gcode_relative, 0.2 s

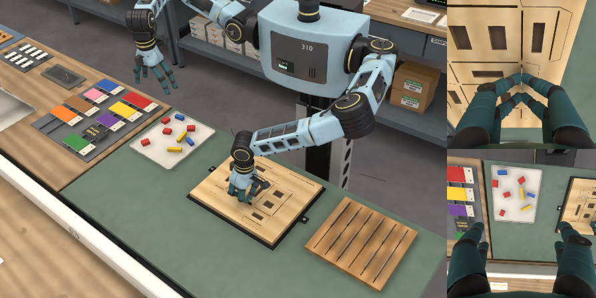R 379 -378 295, 0 0 -100, 0 100 0, 112, tips 19 -66 131, 19 66 131, -19 66 131, -19 -66 131. L 466 3 47, 0 -11 -99, 100 -8 1, 0, tips 19 6 130, 19 -6 131, -19 -4 130, -19 5 130. Base. Camera 1202 594 1124, -55 -48 -68, -58 81 -10

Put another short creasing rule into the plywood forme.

T2 G91 G1 X-1.3 Y0.6 Z-1.9 A0.7 B-0.1 C0.0 S0.0
